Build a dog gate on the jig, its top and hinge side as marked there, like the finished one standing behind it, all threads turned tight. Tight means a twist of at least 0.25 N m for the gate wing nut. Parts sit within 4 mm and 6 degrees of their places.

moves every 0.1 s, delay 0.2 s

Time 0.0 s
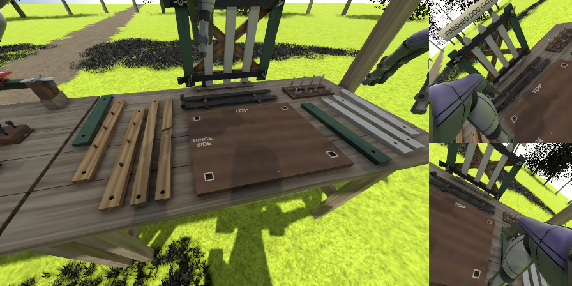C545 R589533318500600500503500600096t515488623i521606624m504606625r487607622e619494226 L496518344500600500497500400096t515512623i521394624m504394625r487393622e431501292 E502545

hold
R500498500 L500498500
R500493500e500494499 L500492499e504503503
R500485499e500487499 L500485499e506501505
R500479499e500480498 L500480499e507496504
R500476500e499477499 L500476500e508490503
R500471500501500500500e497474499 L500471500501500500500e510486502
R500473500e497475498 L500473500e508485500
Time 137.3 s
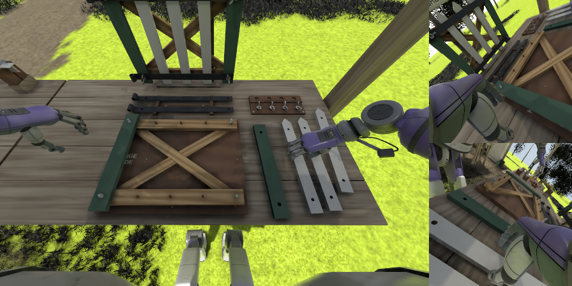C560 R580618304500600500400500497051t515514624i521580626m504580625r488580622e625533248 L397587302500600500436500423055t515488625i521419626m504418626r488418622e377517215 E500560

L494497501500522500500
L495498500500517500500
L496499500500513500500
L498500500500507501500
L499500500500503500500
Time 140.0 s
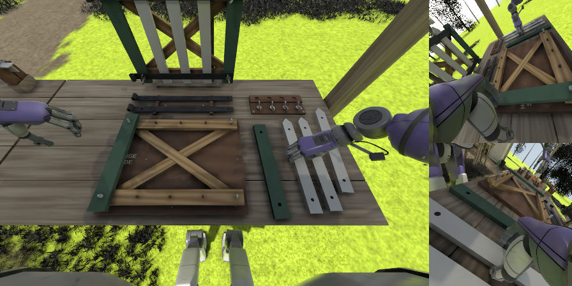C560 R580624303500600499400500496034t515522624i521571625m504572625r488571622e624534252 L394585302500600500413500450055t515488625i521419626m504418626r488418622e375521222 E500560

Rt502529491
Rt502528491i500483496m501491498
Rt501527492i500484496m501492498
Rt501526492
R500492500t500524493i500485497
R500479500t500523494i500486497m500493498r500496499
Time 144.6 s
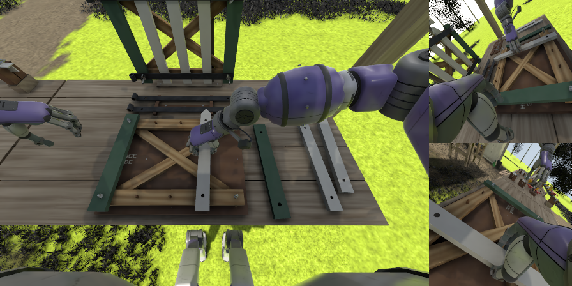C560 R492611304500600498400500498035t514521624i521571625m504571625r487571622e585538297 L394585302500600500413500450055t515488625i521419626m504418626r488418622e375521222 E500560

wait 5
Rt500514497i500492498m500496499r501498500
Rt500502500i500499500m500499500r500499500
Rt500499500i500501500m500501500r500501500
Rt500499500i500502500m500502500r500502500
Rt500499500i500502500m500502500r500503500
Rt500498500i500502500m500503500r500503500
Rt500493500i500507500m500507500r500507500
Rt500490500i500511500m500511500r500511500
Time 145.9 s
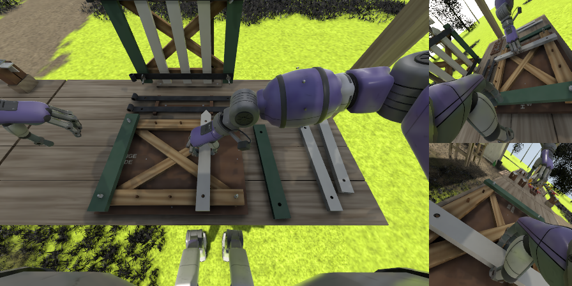C560 R492612304500600498400500498040t515518625i521573626m504574625r487574622e585539297 L394585302500600500413500450055t515488625i521419626m504418626r488418622e375521222 E500560

hold
hold
hold
Rt501500500
hold
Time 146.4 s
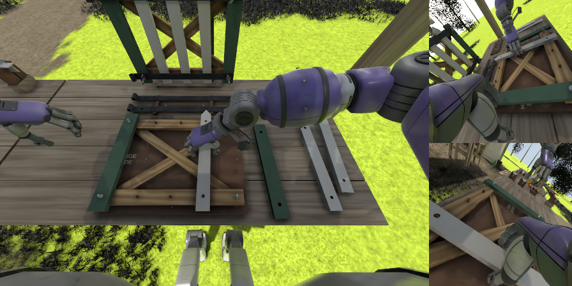C560 R492612304500600498400500498061t515509625i521584626m504585625r487585622e585539297 L394585302500600500413500450055t515488625i521419626m504418626r488418622e375521222 E500560

hold
R500495500
R500484500
R507473500e510482497
R524468498e525478488
R542472496501499501500e540480475
R556486494
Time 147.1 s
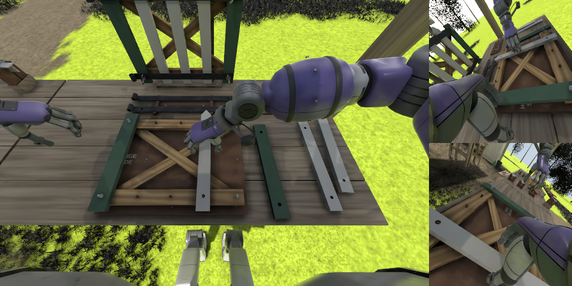C560 R497602304500600498400500498061t515509625i521584626m504585625r487585622e591532295 L394586302501600500413501450055t515488625i521419626m504418626r488418622e376521222 E500560

R564496494500499500500
R569502494500499499500
R567502494
R569502493500499500500e535497443
R563507493500498500500
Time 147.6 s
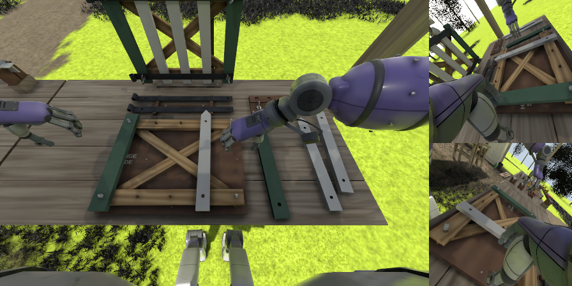C560 R529599301499600500400499497061t515509625i521584626m504585625r487585622e616530271 L394586302501600500413501450055t515488625i521419626m504418626r488418622e375521222 E500560

R549520495
R535533497
R516537499
R505534500
R500527501
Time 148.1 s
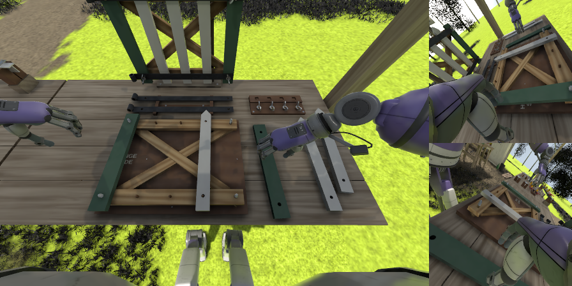C560 R552610299499600500400499495061t515509625i521584626m504585625r487585622e623532255 L394586302500600500413500450055t515488625i521419626m504418626r488418622e375521222 E500560

R500519500
R500509500
hold
hold
hold
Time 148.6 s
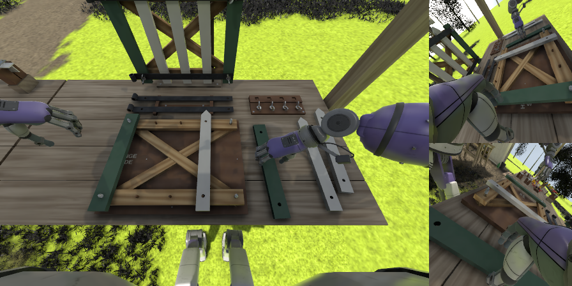C560 R552618299499600500400499495061t515509625i521584626m504585625r487585622e622535258 L394586302500600500413500450055t515488625i521419626m504418626r488418622e375521222 E500560

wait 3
R499507500501500499500
R499514500
R499515500500499499500e496503509
R500512500
R500507500
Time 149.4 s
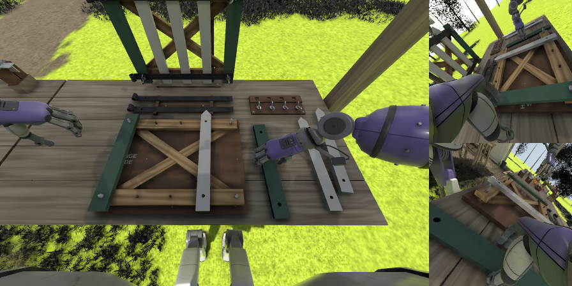C560 R551623299500600500400500494061t515509625i521584626m504585625r487585622e621536260 L394586302500600500413500450055t515488625i521419626m504418626r488418622e375521222 E500560

hold
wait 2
Rt500505500i500495500m500494500r500495500
Rt500511500i500489500m500489500r500489500
Rt500504500i500498500m500499500r500494500
Rt500514498i500493499m500497499r500495500
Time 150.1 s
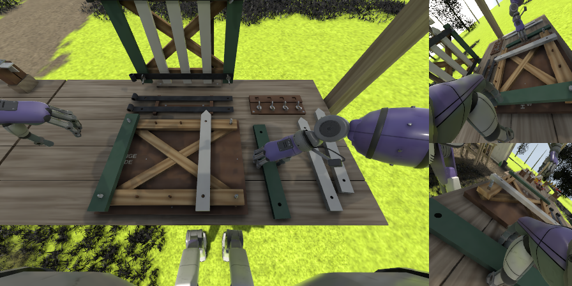C560 R551624299501600500400501494055t515511625i521582626m504581625r487582622e620537261 L394585302500600500413500450055t515488625i521419626m504418626r488418622e375521222 E500560

Rt501525495i499488498m500495499r500496499
Rt502530492i499484497m500492498r500495499
Ri500484497r500494499
Rt502530492i500480496m501489498
Rr501494499
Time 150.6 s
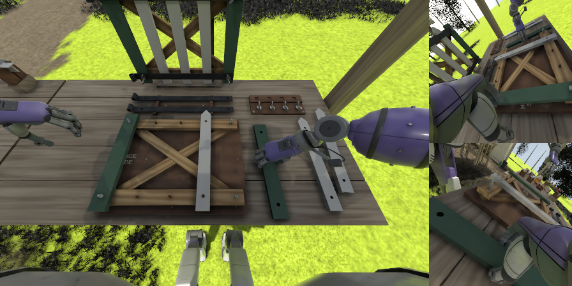C560 R551624298501600500400501494044t516518624i521578625m504578625r487577622e620537261 L394585302500600500413500450055t515488625i521419626m504418626r488418622e375521222 E500560

Rt501529492i500481496m500490498
Rt500527493i500483497m500492498
Rt500524494i499486497m500493498r500496499
R500493500t500522495i499486498m500494499
R500482500t499521496i500487498
R500466501t499521496i500488498
R499450500t499520496r501497500
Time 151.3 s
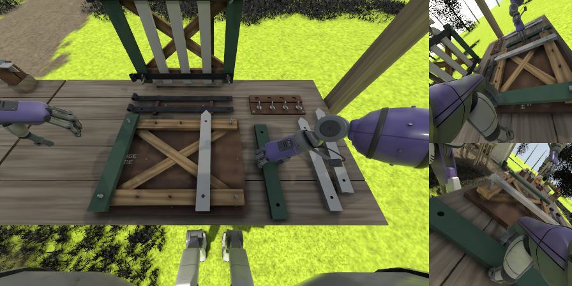C560 R551622298501600500400501494045t516517624i521577625m504577625r487576621e621536259 L394585302500600500413500450055t515488625i521419626m504418626r488418622e375521222 E500560

R489448501i500489498m501495499
R471456504500501500500e496487512
R454472507e486491533
R443488508499501500500t500521496i499488498m500494499r500496499e477496547
R443499507e472501549
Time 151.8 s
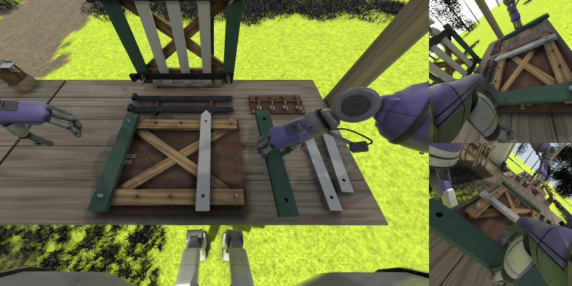C560 R543600300501600501400501495045t515517624i521577625m504577625r488577622e620529262 L394586303500600500413500450055t515488625i521419626m504418626r488418622e375521222 E500560

R449501506500501501500e471501543
R462504505
R478509503
R490510501
R497506500
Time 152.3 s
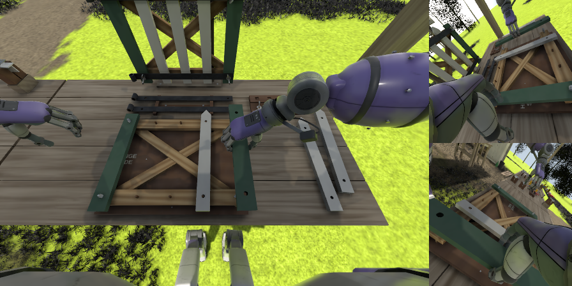C560 R518600303501600500400501496045t515517625i521576625m504577625r488576622e608530281 L394585302500600500413500450055t515488625i521419626m504418626r488418622e376521222 E500560

R500501500500501500500
hold
hold
R500500500
hold
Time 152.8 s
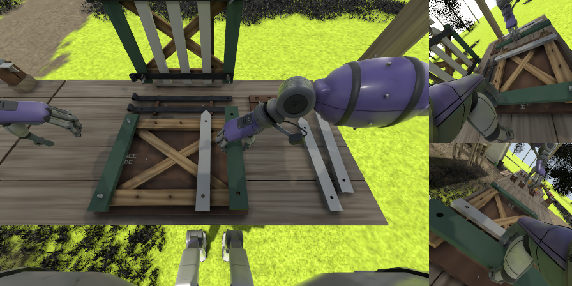C560 R517602303501600500400501497045t515517625i521576625m504577625r488576622e607531282 L394585302500600500413500450055t515488625i521419626m504418626r488418622e375521222 E500560

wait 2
R500504500
R500508500
R500509500
R500508500
R500508499
R500507499
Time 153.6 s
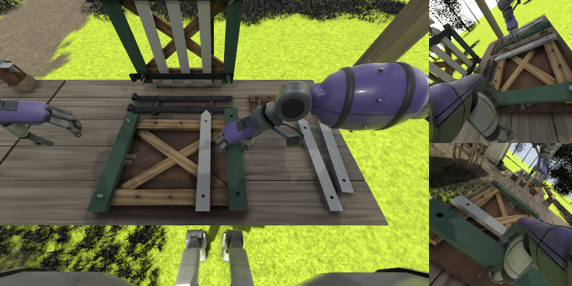C560 R517605303501600500400501497045t515517625i521576625m504577625r488576622e606533282 L394585302500600500413500450055t515488625i521419626m504418626r488418622e375521222 E500560

R500504500
hold
hold
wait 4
R501505500499500500500
R501509500
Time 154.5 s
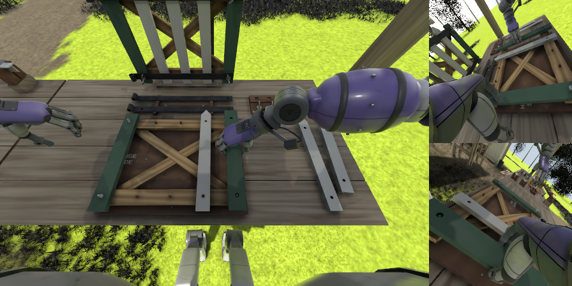C560 R517607303501600500400501497045t515517625i521576625m504577625r488576622e606534282 L394585302500600500413500450055t515488625i521419626m504418626r488418622e375521222 E500560

R500510500
R500508500
hold
hold
hold
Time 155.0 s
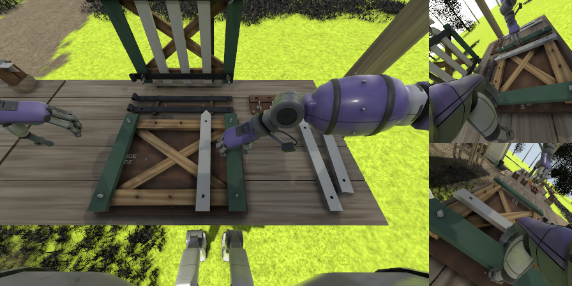C560 R518612303501600499400501497045t515517625i521576625m504577625r488576622e606536283 L394585302500600500413500450055t515488625i521419626m504418626r488418622e375521222 E500560

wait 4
R500500500t499511498i500494499m500497499r500499500
Rt499500500i500499500m500499500r500499500
Rt500499500i500501500m500501500r500501500
Rt500499500i500502500m500502500r500502500
Rt500499500i500503500m500503500r500503500
Rt500498500r500503500
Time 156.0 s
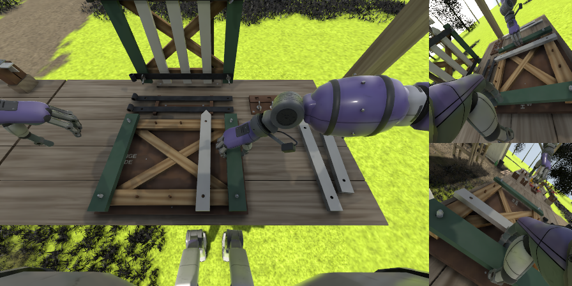C560 R518612303501600499400501497048t515514625i521578625m504578625r487577622e606536283 L394585302500600500413500450055t515488625i521419626m504418626r488418622e375521222 E500560

Ri500501500m500501500
hold
R500494500t500500499
R500483500t500501500
R508472500e509484492
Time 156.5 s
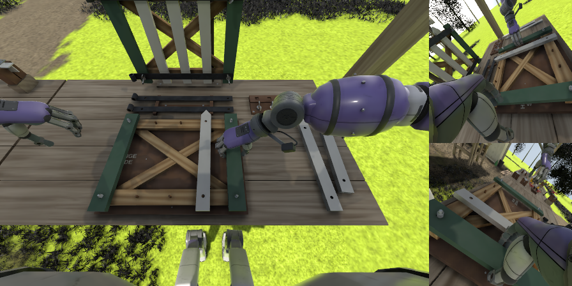C560 R518611303501600499400501497052t515513624i521580625m504580625r487580622e606536283 L394585302500600500413500450055t515488625i521419626m504418626r488418622e375521222 E500560

R523467500e518480481
R539473501
R554487502500501500500
R561498501
R564501501
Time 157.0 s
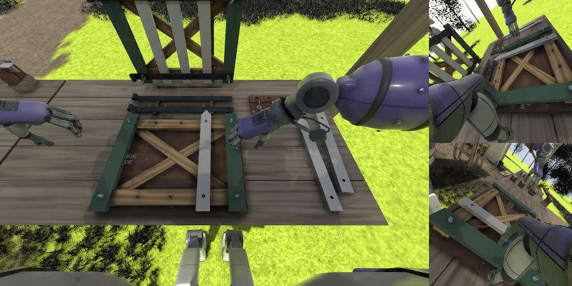C560 R536598303500600500400500498051t515514625i521580625m504580625r487580622e616529270 L394586302501600500413501450055t515488625i521419626m504418626r488418622e375521222 E500560

R564501502
R564501502500501500500
R564502502
R564501502
R563501502
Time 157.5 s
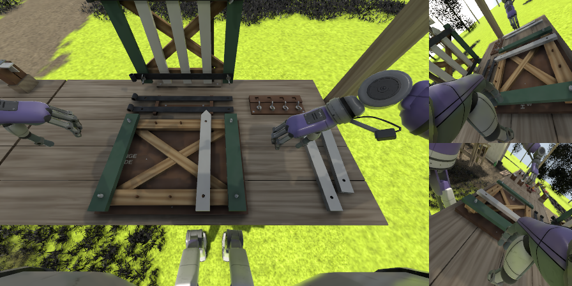C560 R566598304499600500400499499051t515514625i521580625m504580625r487580622e626529247 L394586302501600500413501450055t515488625i521419626m504418626r488418622e375521222 E500560

R562502502500501499500
R555511501
R540525501
R522535501
R509537501e498503514
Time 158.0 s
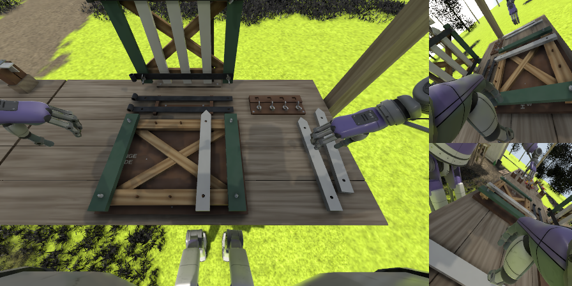C560 R595603305499600500400499500051t515514625i521580625m504580625r487580622e627529241 L394585302500600500413501450055t515488625i521419626m504418626r488418622e375521222 E500560

R502531500e497503513
R500522501
R499515499
R500507500
hold
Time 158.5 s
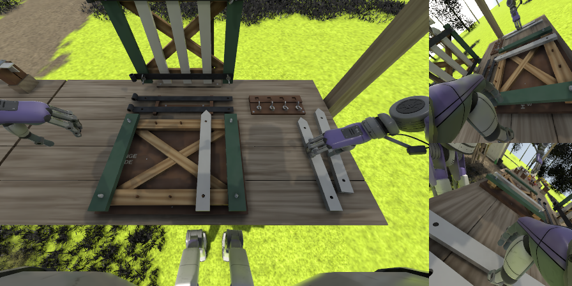C560 R597618305500600500400500500051t515514625i521580625m504580625r487580622e626532247 L394586302500600500413500450055t515488625i521419626m504418626r488418622e375521222 E500560

hold
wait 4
R499507500
R499514500
R499516500
R500512500
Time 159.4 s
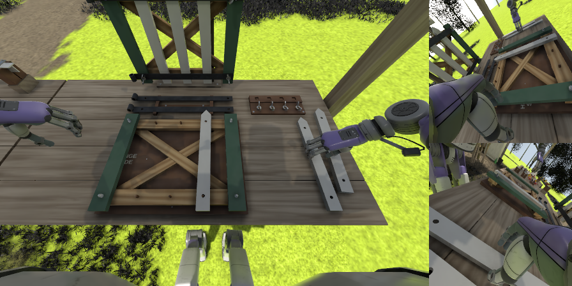C560 R597622305500600500400500500051t515514625i521580625m504580625r487580622e625533249 L394586302500600500413500450055t515488625i521419626m504418626r488418622e375521222 E500560

R500507500
hold
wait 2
Rt500506500i500494500m500494500r500494500
Rt500511500i500489500m500489500r500489500
Rt500505500i500498500m500499500r500494500
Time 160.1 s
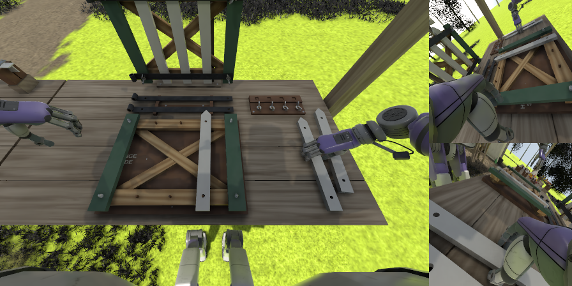C560 R597624305500600500400500500049t515515625i521578625m504578625r487579622e625534250 L394586302500600500413500450055t515488625i521419626m504418626r488418622e375521222 E500560

Rt501514497i500493499m500497499r500495500
Rt502525493i500488497m500494498r500496499
Rt502530491i500483496m500491498r500495499
Rt502527491r501494498
Rt501529490i499481495m501490497
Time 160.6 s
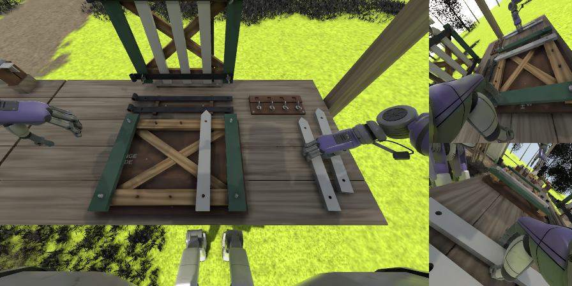C560 R597624305500600500400500500034t516523624i521573625m504573625r487572622e625534250 L394586302500600500413500450055t515488625i521419626m504418626r488418622e375521222 E500560

hold
hold
Rt500529491m500491498r500496499
Rt500527491i500483496
R500493500t500526492m500492498
R500482500t500525493i500485497m501493498
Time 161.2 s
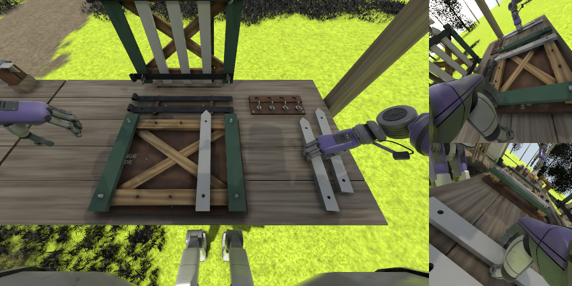C560 R597624305500600500400500500034t517523624i520572625m504572625r487572621e625534250 L394586302500600500413500450055t515488625i521419626m504418626r488418622e375521222 E500560

R500467500t499523493r500497500
R499451500t499522494i500486497
R489448500t499521494i500487497m500494498
R471455500r501496499
R453471500t499520494i500488497
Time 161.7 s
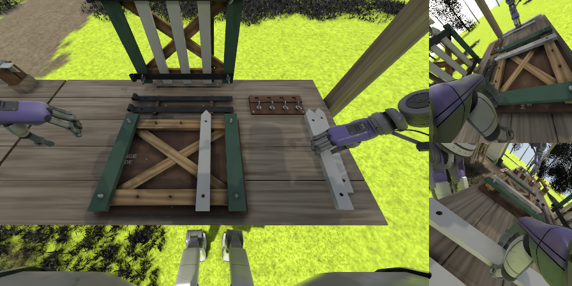C560 R596606305500600500400500500034t516523624i521572626m504572625r487572622e627529242 L394586302500600500413500450055t515488625i521419626m504418626r488418622e375521222 E500560

R440486500t499521494i500487497
R435497500499499501500t499523494i500486497
R433500500t500526492i500485496m500493498e494500528
R434500500t500527492r500496499e492498532
R433500499e488500537
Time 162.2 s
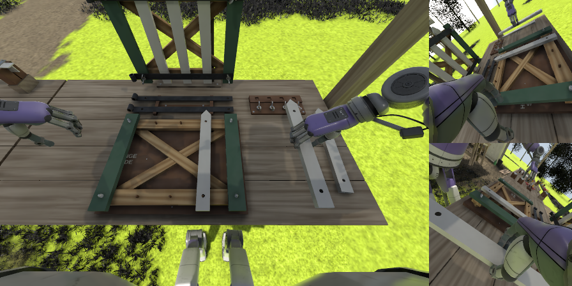C560 R566598305500600499400500499034t516522624i521572625m504572625r488572622e625529249 L394586302500600500413500450055t515488625i521419626m504418626r488418622e375521222 E500560

R432501499e483501543
R432500499e478500547
R432500500500499501500e472500550
R434500500t501526492e466500550
R433500500e460500550
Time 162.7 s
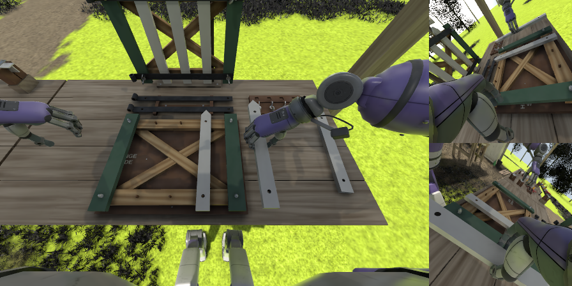C560 R531598304501600499400501498034t515522624i521571625m504572625r488572622e615529272 L394586302500600500413500450055t515488625i521419626m504418626r488418622e375521222 E500560

R433501499e454501548
R432500500e448501545
R433500500e445502539
R434500500e441503534
R435501500501499501500
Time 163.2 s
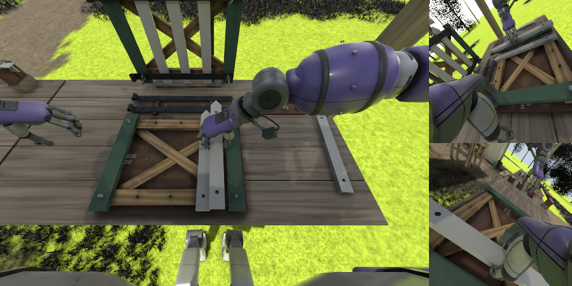C560 R496598304500600499400500498034t515522624i521572625m504572625r488572622e590529296 L394586302500600500413500450055t515488625i521419626m504418626r488418622e375521222 E500560

R443503501
R453509500t501525493i499486497
R469514501
R483517501
R495514501e492507500
